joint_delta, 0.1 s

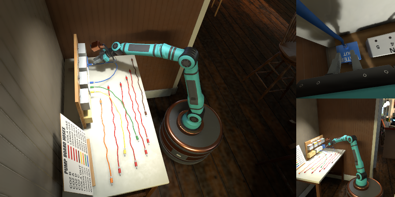R joints 41 19 91 57 32 -72, 828 -530 112, 82 -12 -56, 15 99 0, 26. Camera 908 648 1229, -28 -52 -81, -94 31 12

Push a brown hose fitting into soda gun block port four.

R494459522317447737500
